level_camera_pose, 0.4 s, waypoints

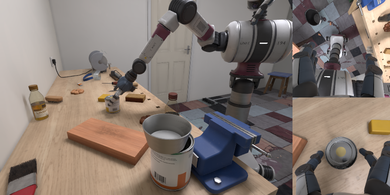R -186 310 788, -64 77 3, 4 0 100, 96, tips 0 -58 145, 23 102 129, 0 56 146, -23 102 129. L 492 -58 644, 0 100 0, -98 0 21, 126, tips 0 76 145, 23 -74 147, 0 -74 147, -23 -74 147. Camera 381, 0 36 93, 100 1 0
R453577447436577503504500600096t500500500i500500500m500500500r500500500 L623485411500600500402500521126t500500500i500500500m500500500r500500500

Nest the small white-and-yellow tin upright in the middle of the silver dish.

R453578447436577502504500600097i500500501r500500501
